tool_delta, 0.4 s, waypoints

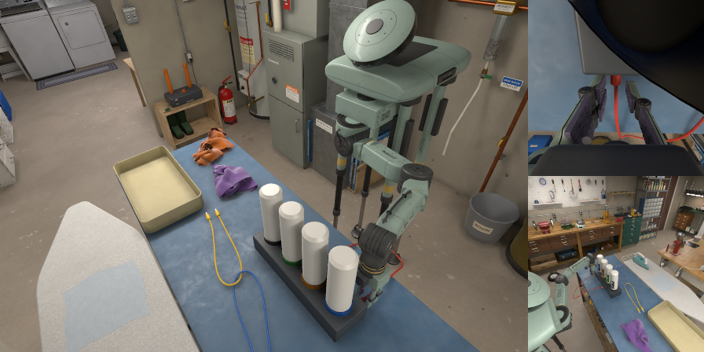R 219 874 484, 0 100 0, -57 0 82, 28. Base. Camera 922, -6 64 77, 100 9 0

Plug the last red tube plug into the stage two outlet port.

R461521450508507503522 B500500500
